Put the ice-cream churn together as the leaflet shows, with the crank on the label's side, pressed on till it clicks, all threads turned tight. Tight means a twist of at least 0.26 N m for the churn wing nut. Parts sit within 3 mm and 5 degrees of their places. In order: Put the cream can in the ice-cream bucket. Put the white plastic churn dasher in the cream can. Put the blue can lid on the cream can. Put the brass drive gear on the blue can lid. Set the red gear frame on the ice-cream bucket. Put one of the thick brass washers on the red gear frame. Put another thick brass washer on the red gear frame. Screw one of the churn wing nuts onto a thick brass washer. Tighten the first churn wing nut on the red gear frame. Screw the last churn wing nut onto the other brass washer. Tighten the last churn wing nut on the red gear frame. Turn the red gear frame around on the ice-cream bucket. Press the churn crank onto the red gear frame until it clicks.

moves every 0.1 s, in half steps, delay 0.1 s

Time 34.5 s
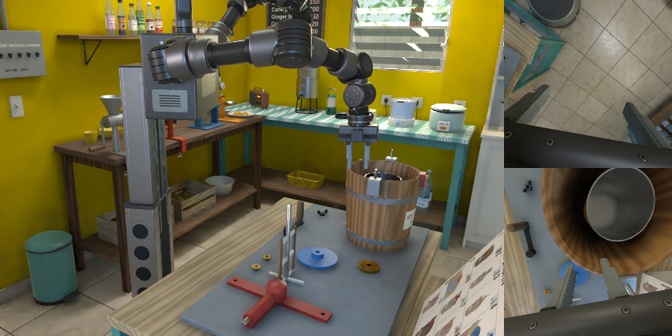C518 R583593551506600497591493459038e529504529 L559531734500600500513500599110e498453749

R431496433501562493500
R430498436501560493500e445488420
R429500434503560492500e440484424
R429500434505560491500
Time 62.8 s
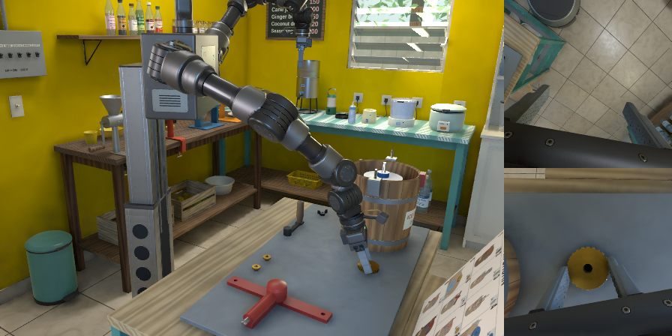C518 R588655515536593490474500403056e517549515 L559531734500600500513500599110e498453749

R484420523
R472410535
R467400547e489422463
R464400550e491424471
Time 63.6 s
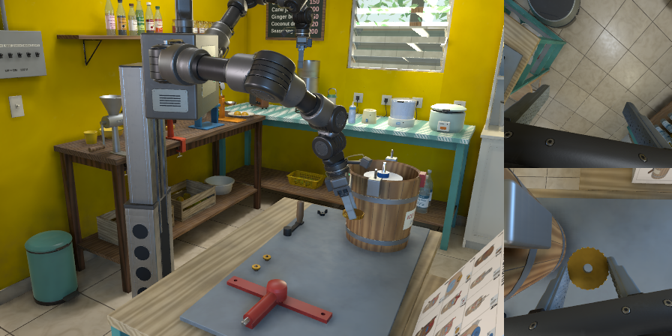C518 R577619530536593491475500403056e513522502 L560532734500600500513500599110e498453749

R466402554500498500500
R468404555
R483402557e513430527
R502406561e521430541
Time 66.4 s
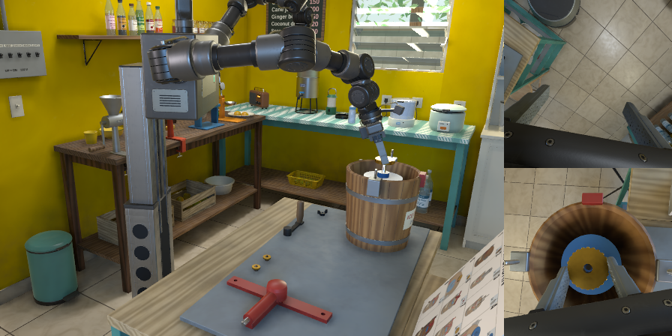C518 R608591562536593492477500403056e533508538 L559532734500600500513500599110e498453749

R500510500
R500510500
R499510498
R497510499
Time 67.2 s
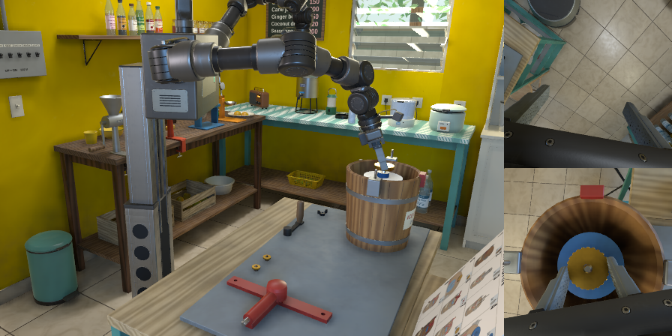C518 R608596562536593492477500403056e533511539 L559531734500600500513500599110e498453749

R500510500
R500510500
R498508501
R498504501
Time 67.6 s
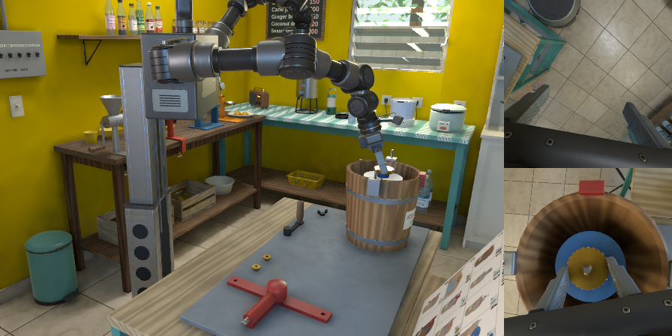C518 R608598562536593492477500403056e533512539 L559531734500600500513500599110e498453749

hold
hold
R499502498500500500518
hold
hold
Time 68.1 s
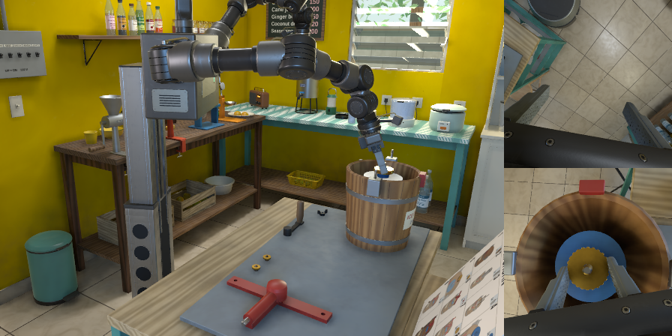C518 R608598563537593491477500403057e533512539 L559531734500600500513500599110e498453749

hold
R500498500
R500492500
R498464501500502500500e499472503
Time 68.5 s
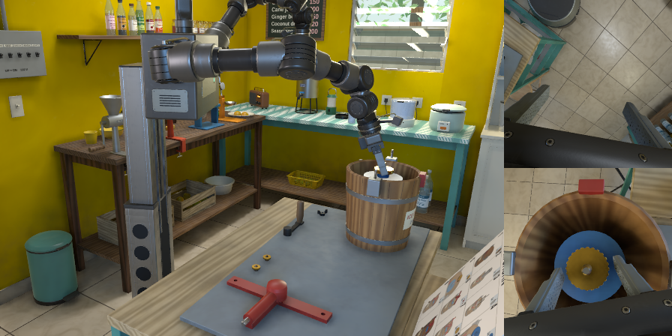C518 R608598562537593492477500403074e533513539 L559531734500600500513500599110e498453749

R493440494500504500476e492450493
R468442469504518503500e486458467
R437466437506534508500e475472437
R421484418507542510500
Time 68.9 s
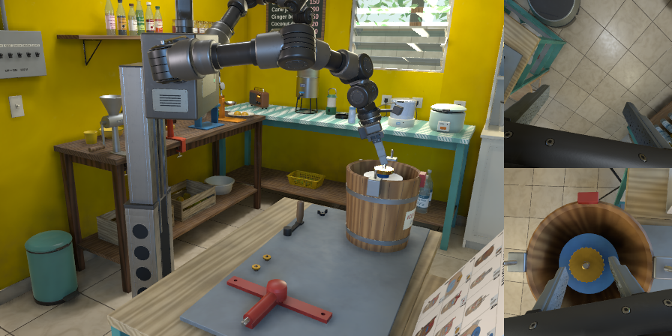C518 R605589560535593490472500404054e532505536 L560532734500600500513500599110e498453749

R419494412504544509500
R417502413502544510500
R418506415502544510500e464488437
R417510417502544508500e461482441
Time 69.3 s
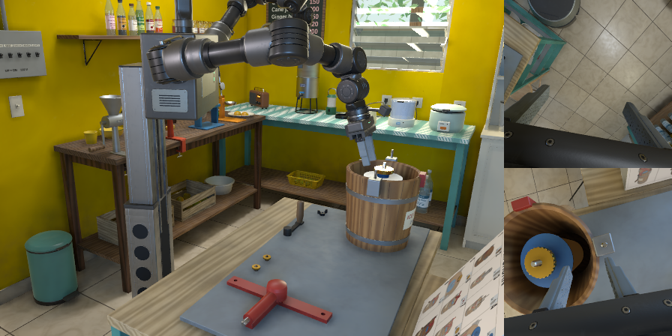C518 R587587541524596483441501419050e523502517 L559531733500600500513500599110e498453749

R417516417501546506500e463490445
R418524419499546507500e464492451
R419534417499544507500e464502453
R422540419496544506500e468516455
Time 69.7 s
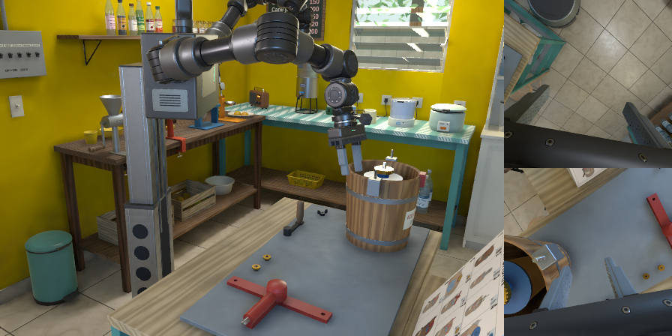C518 R572590526515596478421499439050e517500509 L559531734500600500513500599110e498453749

R424544423495544504500e468526455
R428550428495544504500e471528461
R427554430494544505500
R429556429493544503500
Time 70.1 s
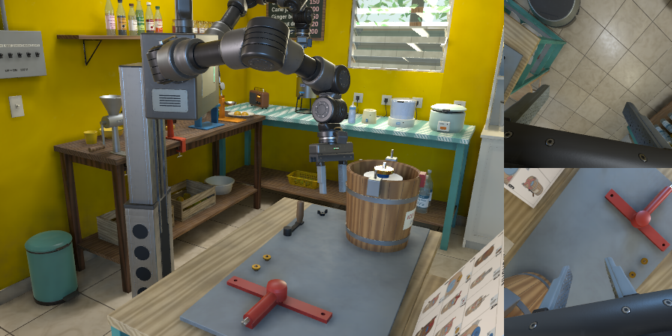C518 R554601508502596472404494471050e508506497 L559531734500600500513500599110e498453749

R429558429490542502500
R428560428489544501500
R431558429489542501500
R430556431489542501500
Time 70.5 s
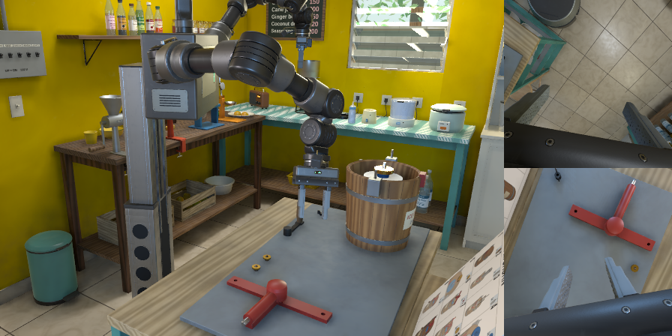C518 R541612495493594467400492499050e504513492 L559531734500600500513500599110e498453749

R429558429487542500500
R434556434486540498500
R437554437486538498500
R443548445487534500500
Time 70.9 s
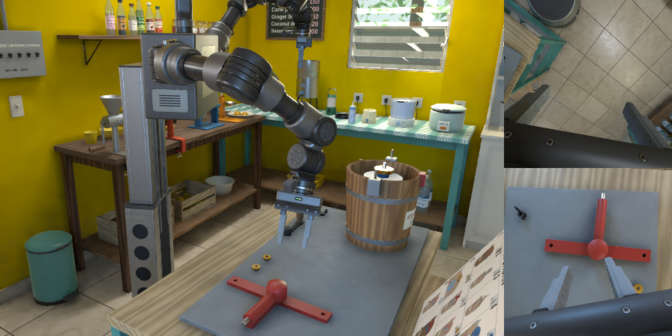C518 R527624480482591463405494530050e498522487 L559531734500600500513500599110e498453749

R450544450487530500500
R462540461488524499500
R468536471490520498500
R481532483495512498500
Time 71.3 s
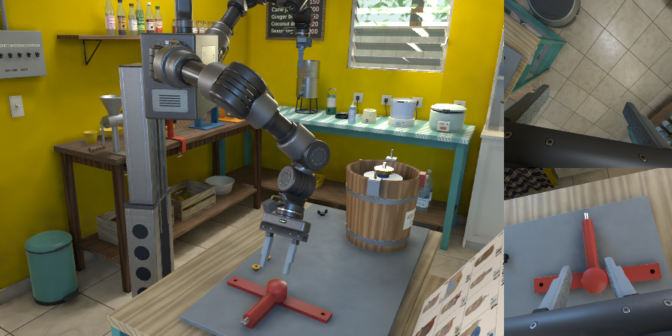C518 R516634470474588459414498551050e495529486 L559531734500600500513500599110e498453749

R492528493497506499500
hold
R500506500
hold
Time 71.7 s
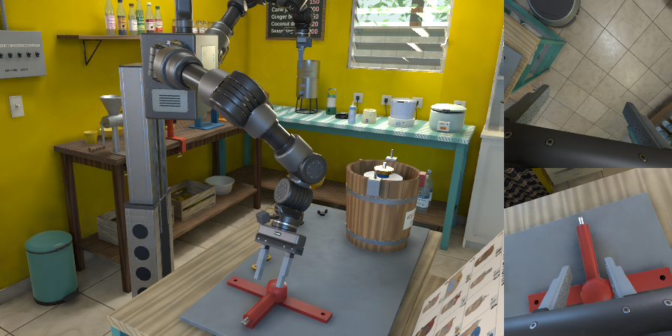C518 R514639467472587459417500556050e495533487 L559531734500600500513500599110e498453749

hold
hold
R498524501
R498546501
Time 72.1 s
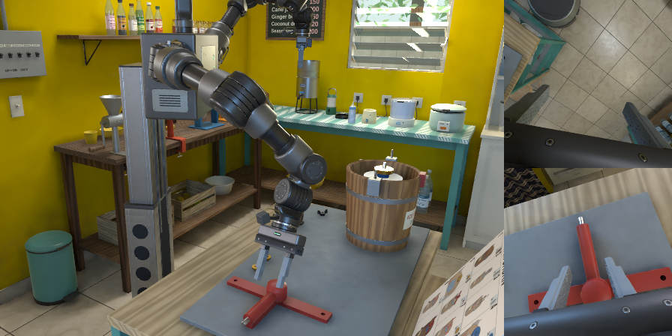C518 R514640467472587459417500556050e495534487 L559531734500600500513500599110e498453749

R498554501e501546513
R500546500500498500500
R497538499
R500528500
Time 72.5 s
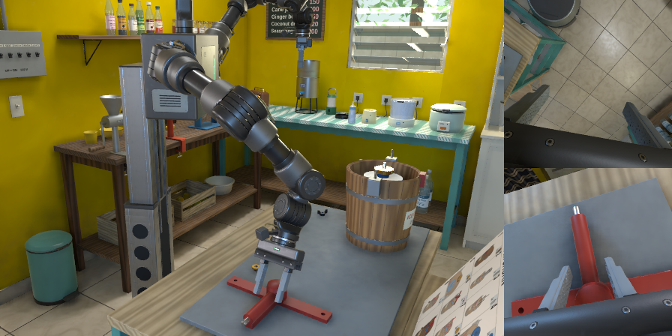C518 R513650467472586458417500555050e496542489 L559531734500600500513500599110e498453749

R501518502
R501508502
R500504500
hold
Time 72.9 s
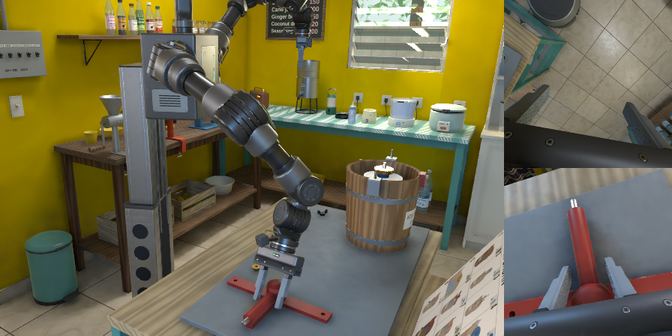C518 R513654467472586458417500555050e497545491 L559531734500600500513500599110e498453749

hold
R500498500499500498460
R500498500499500498460
R500500500500500500460
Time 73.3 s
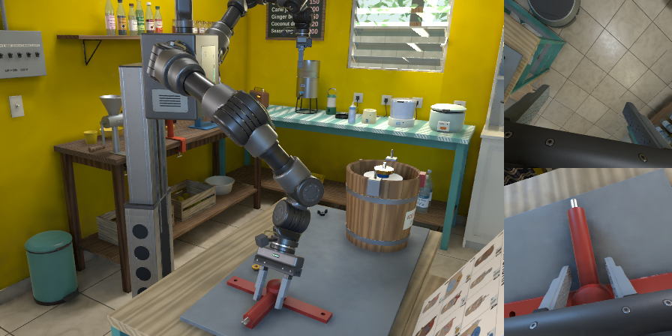C518 R513654467473586458417500555049e497545491 L559531734500600500513500599110e498453749

R500500500500500500460
hold
hold
R502498504
R506478508503496501500
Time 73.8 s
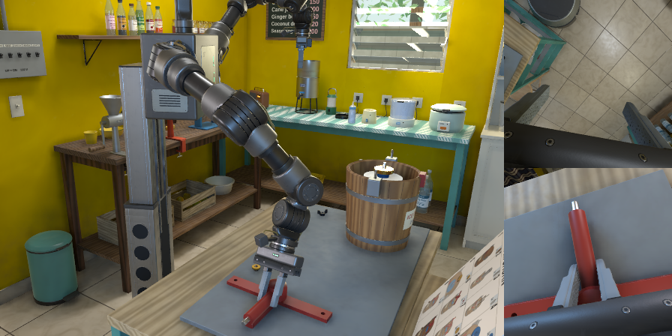C518 R513653467473586458417500555025e496545491 L559531734500600500513500599110e498453749

R511452515504492500500
R523428531506484499500
R535416552508476498500
R545414563508470498500
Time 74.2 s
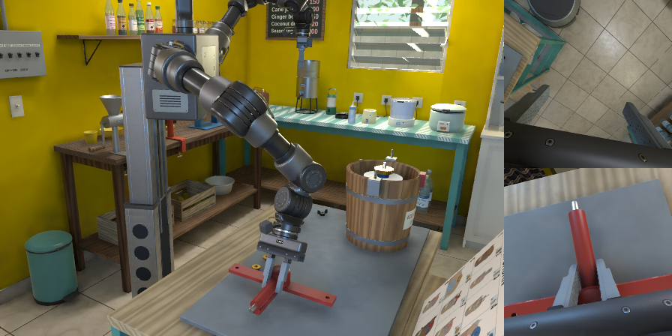C518 R517644471476588459412499548025e495539488 L560531733500600500513500599110e498453749

R551414567508468498500e513446500
R551420567508470498500e518444505
R552420568508468498500e523446511
R550420569506468499500e531436519
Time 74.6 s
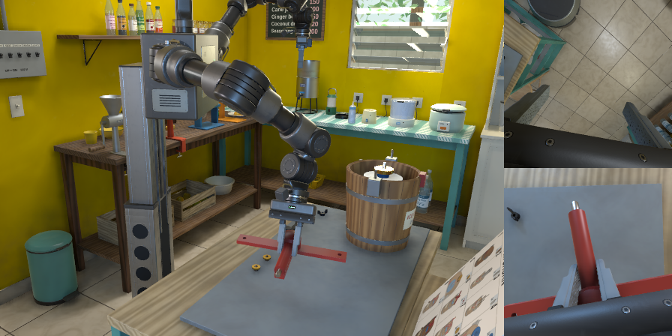C518 R527627485487591460404498526025e497527487 L559532734500600500513500599110e498453749

R549418567506468499500e531436523
R550418569505468497500e531428528
R550420569505468497500e531432532
R553418570504468498500e530434535
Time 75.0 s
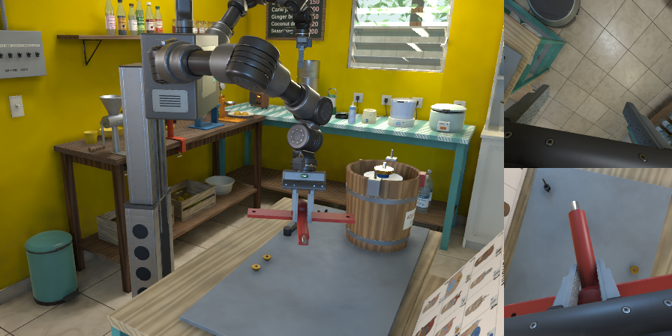C518 R539609500498592462400498500025e505510493 L559531734500600500513500599110e498453749

R552420568504468498500e528428540
R551422567503468496500e523430540
R554422567503468496500e521440541
R559426569501468497500e522448543
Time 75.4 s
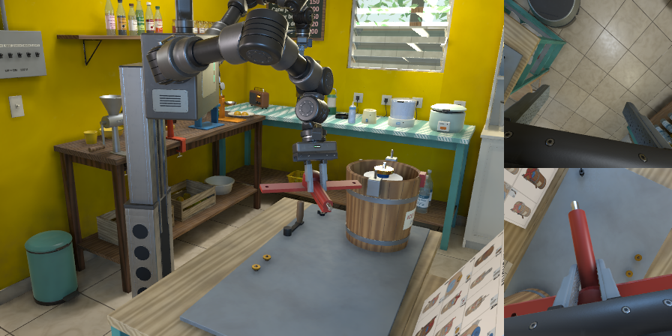C518 R549595513507593464402500479025e509500500 L560531734500600500513500599110e498453749

R565432569500466496500e525456548
R574442569498466496500e529466553
R580450566498468496500e531472556
R588460565498468496500e534482559
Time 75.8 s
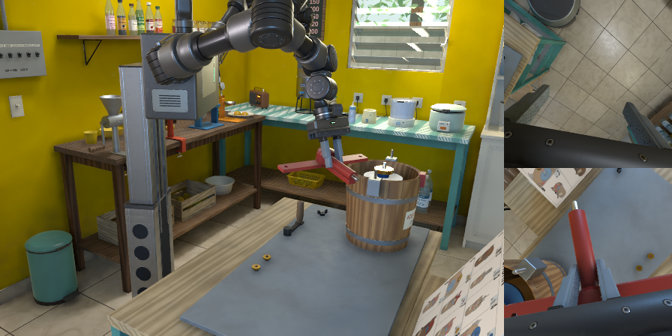C518 R563583527517593467410501456025e514491509 L559531734500600500513500599110e498453749

R593468562497468495500e535492561
R594480560497468495500e536500563
R598486558497468493500e535512561
R599490555495468494500
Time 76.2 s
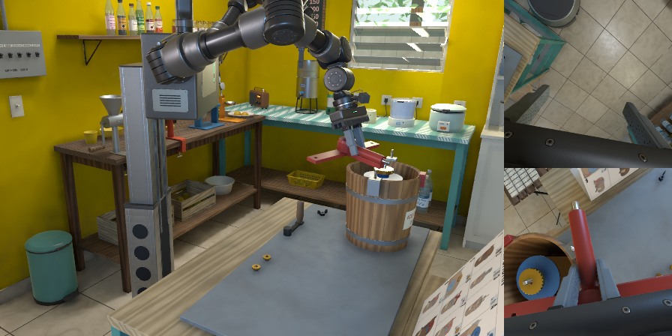C518 R583578539527591470423502437025e522489522 L560532734500600500513500599110e498453749

R598494553493468494500
R594496549493470494500
R587498545495474494500
R574498540495478494500e524536551
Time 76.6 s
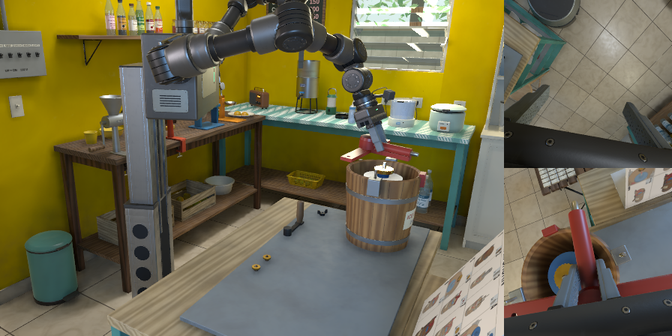C518 R606578551538589474441501420025e530495540 L560532734500600500513500599110e498453749

R562502533495480494500e520536543
R547508524496484495500e516530539
R534512517496488497500e511524532
R518516509e507520519
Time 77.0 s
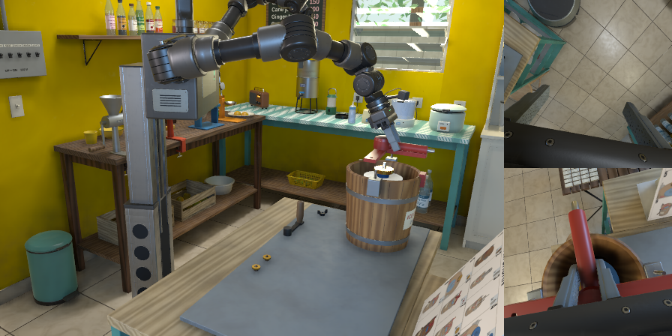C518 R616580557543587476450500413025e533500547 L560532734500600500513500599110e498453749

R503514501499498498500e504512503
R497508499e500506496
hold
hold
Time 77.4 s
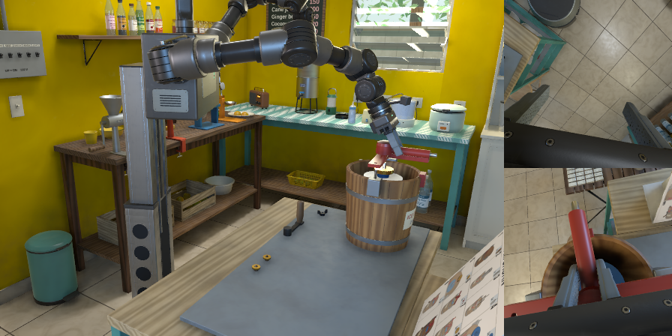C518 R618583558544586476452500412025e534504549 L560532734500600500513500599110e498453749

hold
hold
hold
hold
hold
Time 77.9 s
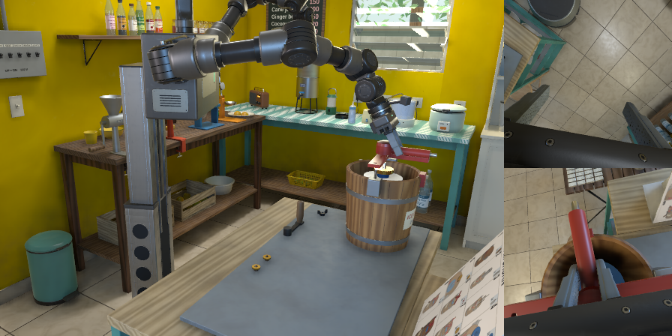C518 R618583557544586476452500412025e534504549 L560532734500600500513500599110e498453749

R496492500
hold
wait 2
R498496501
R500498500
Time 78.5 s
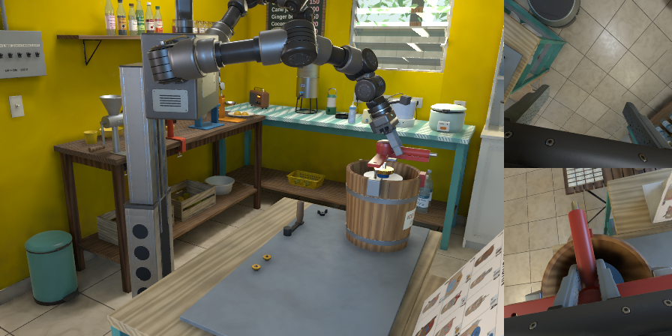C518 R618583557544586476452500412025e534504549 L560532734500600500513500599110e498453749

R502502499
R502504499
R498506501
R496506502
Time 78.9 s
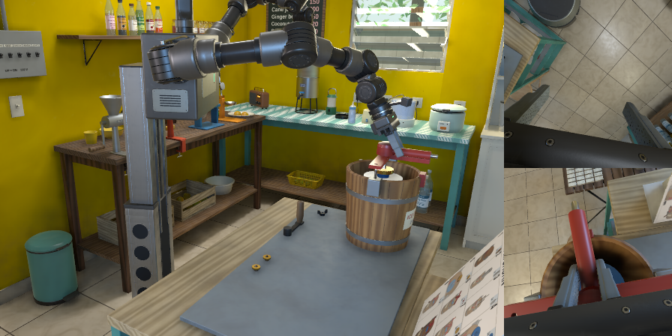C518 R618584557544586476452500412025e535505550 L560532734500600500513500599110e498453749

R496506502
R496506502
R496506502
R496506502e502516495
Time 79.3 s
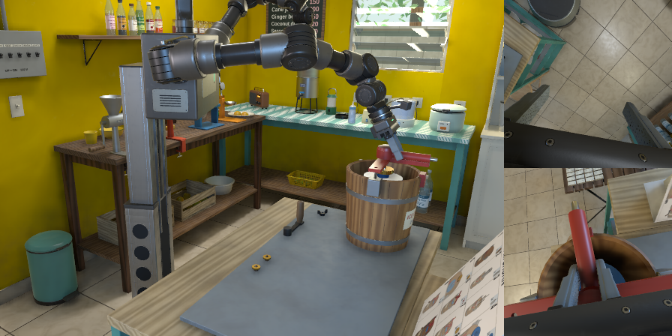C518 R618587557544586476452500412025e535507550 L560532734500600500513500599110e498453749

R496506502503500501500e502514495
R496506502
R496506500500500500500
R496506500
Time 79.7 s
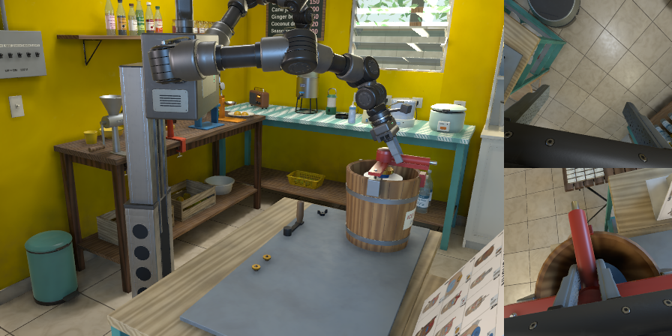C518 R618589557544587477452501412025e535509549 L560532734500600500513500599110e498453749

R496506502
R498506501
R498506501
R496502502
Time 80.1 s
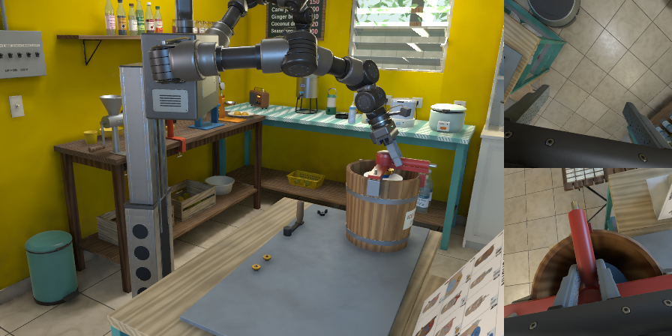C518 R618592557544587476452500412025e535511549 L560532734500600500513500599110e498453749

hold
hold
R498498501500500500517
R498500501
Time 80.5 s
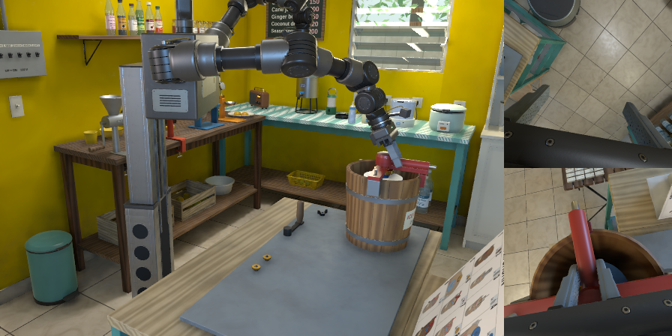C518 R618592557544587477452501412025e535511549 L560532734500600500513500599110e498453749

hold
hold
hold
R500496500
R500466500
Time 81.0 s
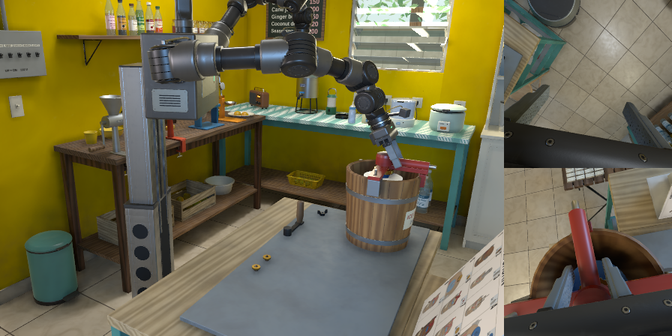C518 R618592557544587476452501412042e535511549 L559532734500600500513500599110e498453749

R495434498
R473428489502500504500
R447444476503500507500
R419472465507500510500
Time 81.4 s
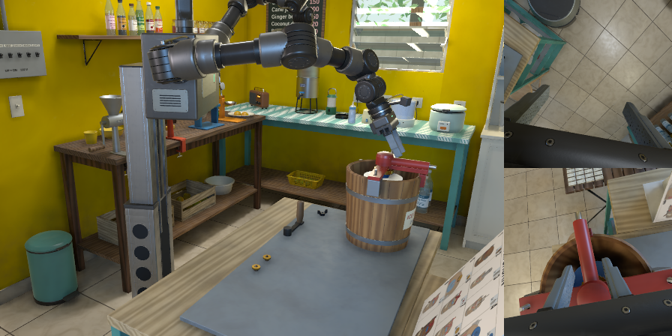C518 R616582557544587477452500412042e534504546 L560532734500600500513500599110e498453749

R401492454508502512500
R392504449508502512500e455472400
R391508452505500511500
R390516454506500513500
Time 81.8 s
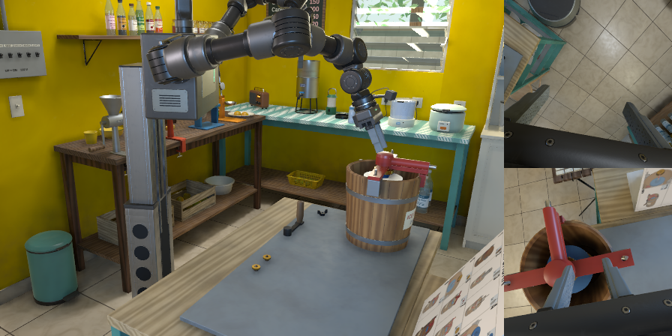C518 R595579547537591481452501412042e524495522 L559531734500600500513500599110e498453749

R392526458506502513500
R394538457506502513500
R398550457506500513500
R404560457508500512500
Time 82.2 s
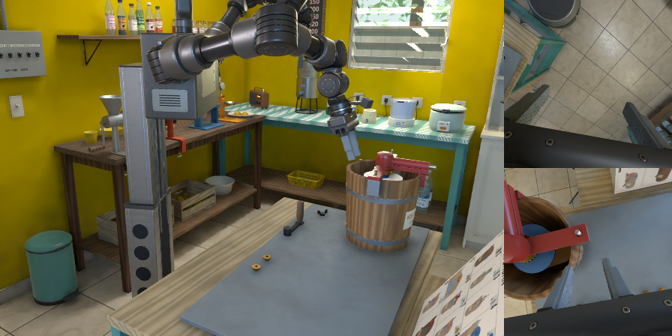C518 R576583539530594484451501413042e516497509 L559532734500600500513500599110e498453749

R408566459508502512500
R411574462506502513500e457538447
R418576466505500511500e463536458
R418578468505500511500e461544459
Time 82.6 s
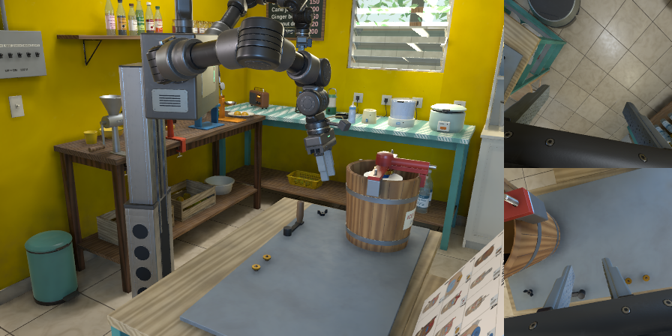C518 R557596531523597488451501413042e506504496 L559531734500600500513500599110e498453749

R418578468505502511500
R418578466505502511500
R418578466507500510500
R419578465507500510500
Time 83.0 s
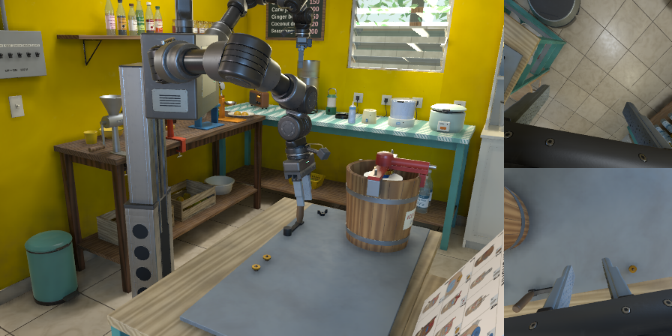C518 R539613524515598492450500413042e498514487 L559532734500600500513500599110e498453749

R418578468505500511500
R423576468505500511500
R426572470505502511500e446550475
R434568472504502509500e453542480
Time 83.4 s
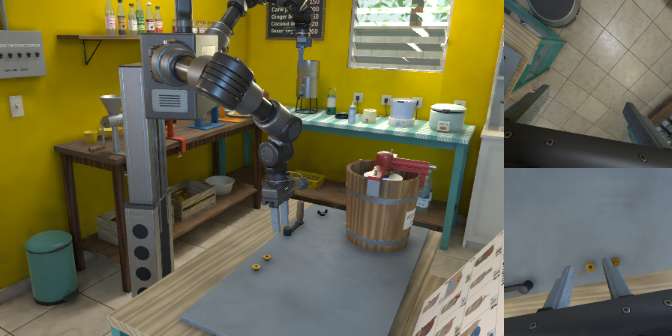C518 R523629517508600496450500413042e487524481 L559531734500600500513500599110e498453749

R443560478505500506500
R456552481505500506500
R465544486503500505500
R478538491502500504500
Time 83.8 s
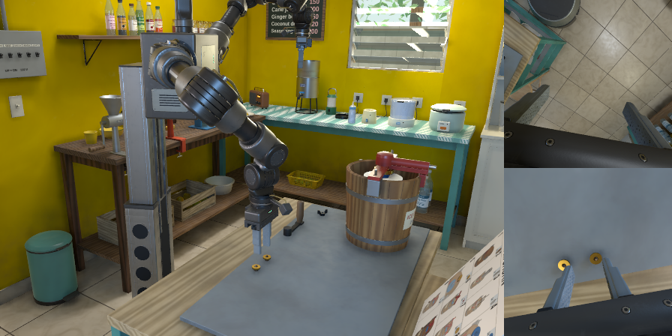C518 R511642512502600499450500414042e479532478 L559531734500600500513500599110e498453749

R490530498
R498516501
R500506500
hold
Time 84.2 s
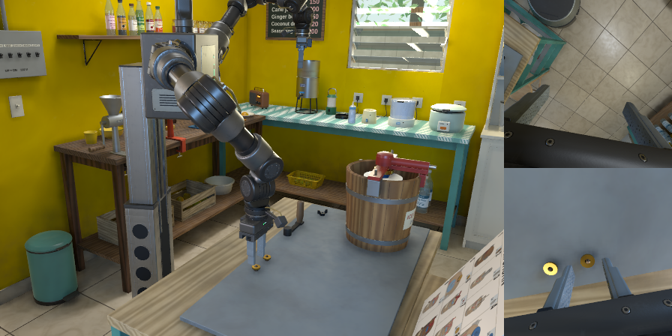C518 R508649511500600500450500414042e479535478 L559531734500600500513500599110e498453749

hold
hold
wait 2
R503500501
hold
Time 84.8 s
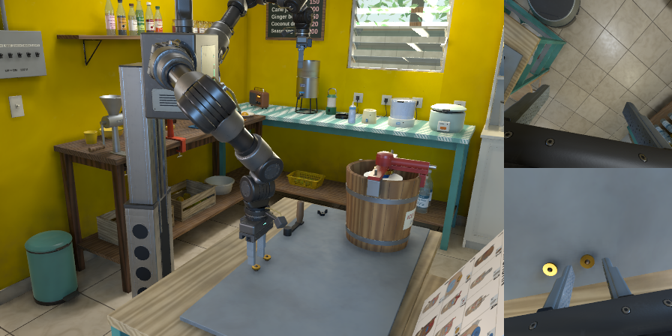C518 R508649511500600500450500414042e478535478 L559531734500600500513500599110e498453749

R502500499
hold
hold
hold
R499514503
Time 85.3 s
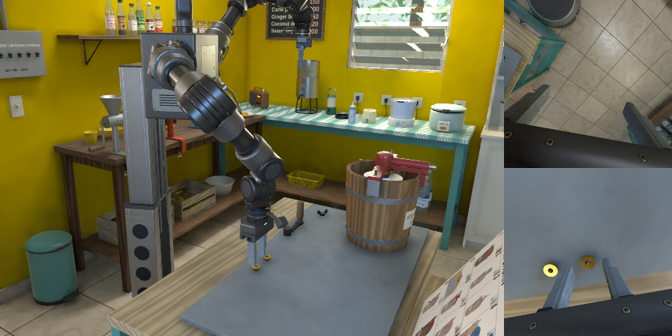C518 R508649511500600500450500414042e479535478 L559531734500600500513500599110e498453749

R497528504
R496530502
R500522500
R500514500
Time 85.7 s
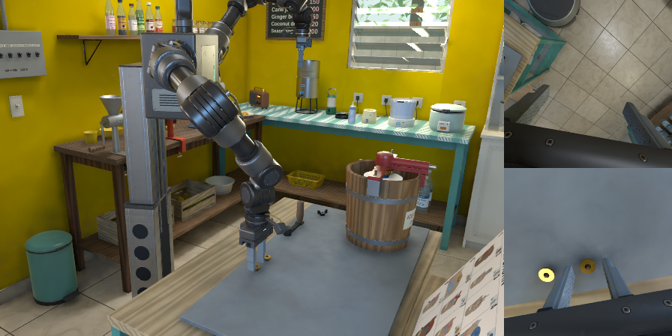C518 R508654511500600500449500414042e480538479 L559531734500600500513500599110e498453749

R500508500
hold
hold
R500500500500500500460
R500500500500500500460
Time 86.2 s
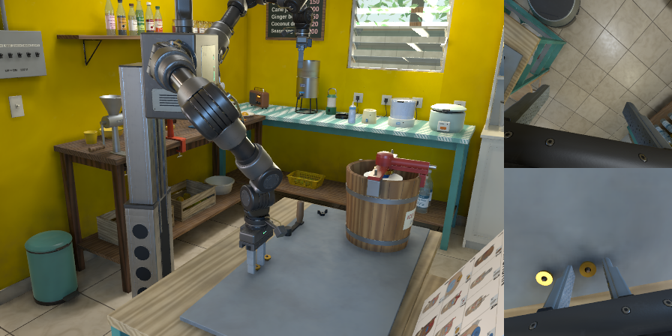C518 R508655511500600500450500414042e480539480 L559531734500600500513500599110e498453749

R500500500500500500460
hold
hold
hold
